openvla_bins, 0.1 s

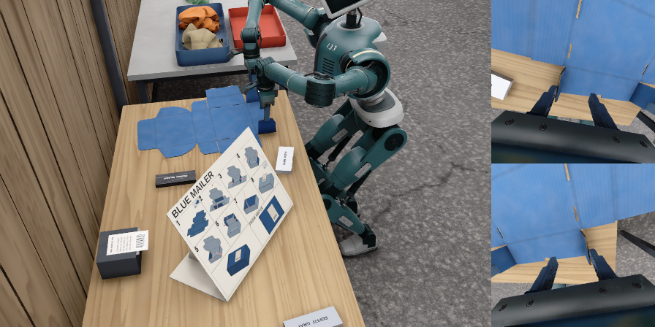R 33 -326 2020, 7 87 49, -18 -47 86, 60. L 72 -197 1852, 1 68 73, -20 -72 67, 60. Base. Camera 1086, -5 -78 -62

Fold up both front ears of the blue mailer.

129 133 122 113 131 127 138 126 123 135 141 126 130 138 128 128 128
